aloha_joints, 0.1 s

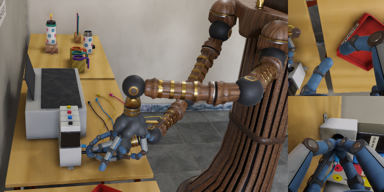R joints -36 42 -13 49 -64 -53 124, 912 229 52, 97 -10 -23, 9 -72 69, 1, tips 0 -12 180, 9 -1 178, 0 9 179, -12 0 179. L joints 48 90 -90 67 89 -90 -37, 817 460 169, 0 0 -100, -56 83 0, 25, tips 0 23 163, 143 0 160, 0 -23 163, -146 0 158. Torso joints 341. Base. Camera 1213 1594 959, -33 -85 -41, -94 32 9
[0.844, 1.564, -1.565, 1.168, 1.559, -1.573, -0.652, 0.13, 0.000, 0.023, 0.163, 0.143, 0.000, 0.160, 0.000, -0.023, 0.163, -0.146, 0.000, 0.158, -0.629, 0.740, -0.224, 0.862, -1.114, -0.927, 2.156, 0.01, 0.000, -0.012, 0.180, 0.009, -0.001, 0.178, 0.000, 0.009, 0.179, -0.012, 0.000, 0.179, 0.341, 0.000, 0.000, 0.000]

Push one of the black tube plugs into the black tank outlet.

[0.846, 1.565, -1.564, 1.172, 1.559, -1.573, -0.649, 0.13, 0.000, 0.022, 0.163, 0.147, 0.000, 0.156, 0.000, -0.023, 0.163, -0.146, 0.000, 0.158, -0.631, 0.736, -0.220, 0.871, -1.107, -0.938, 2.144, 0.00, 0.000, -0.008, 0.177, 0.005, 0.000, 0.176, 0.000, 0.003, 0.176, -0.007, 0.000, 0.176, 0.341, 0.000, 0.000, 0.000]
